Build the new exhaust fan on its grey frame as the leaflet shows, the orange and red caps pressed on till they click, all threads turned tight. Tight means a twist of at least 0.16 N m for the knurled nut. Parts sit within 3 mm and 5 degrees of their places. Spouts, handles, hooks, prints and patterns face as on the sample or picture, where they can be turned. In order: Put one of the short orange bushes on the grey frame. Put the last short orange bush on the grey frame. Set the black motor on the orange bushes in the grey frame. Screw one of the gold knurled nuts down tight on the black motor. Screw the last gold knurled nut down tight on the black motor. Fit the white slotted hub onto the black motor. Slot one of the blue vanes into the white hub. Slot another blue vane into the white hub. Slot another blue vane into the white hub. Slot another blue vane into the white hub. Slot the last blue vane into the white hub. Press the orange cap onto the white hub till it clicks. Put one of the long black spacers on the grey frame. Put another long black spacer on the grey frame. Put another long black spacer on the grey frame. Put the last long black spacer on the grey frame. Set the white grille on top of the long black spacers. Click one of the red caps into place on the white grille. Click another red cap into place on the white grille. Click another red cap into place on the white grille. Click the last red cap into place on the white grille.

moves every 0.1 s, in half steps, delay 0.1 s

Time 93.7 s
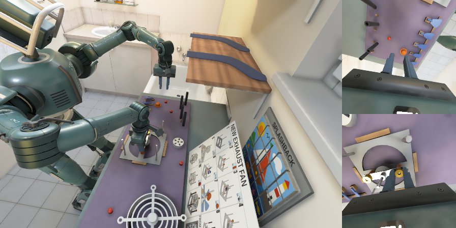C543 R481658359502600499467500406021e436582302 L501630440500600500400500502026e449574493

R495502504503612500500e498484507
R495500504504610502500
R498500504504610502500
R498500504501608502500e500480513
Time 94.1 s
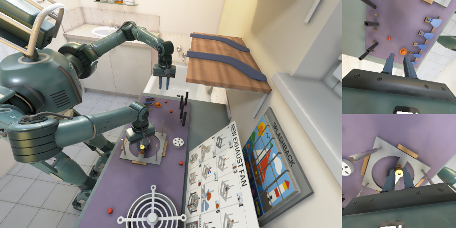C543 R481658358502600500412502453021e436579303 L501630440500600500400500502026e449575493

R499500506501608502500
R499500506503592500500
R501500504502570499511
R501500504502540499500
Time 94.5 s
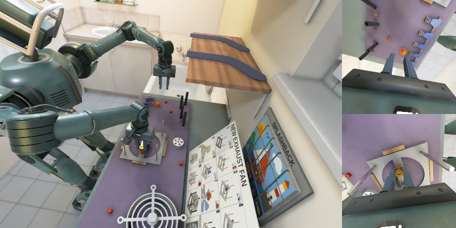C543 R481658358501600500404501527021e435576305 L501630440500600500400500502026e449574493

hold
R500500500500504500500
hold
hold
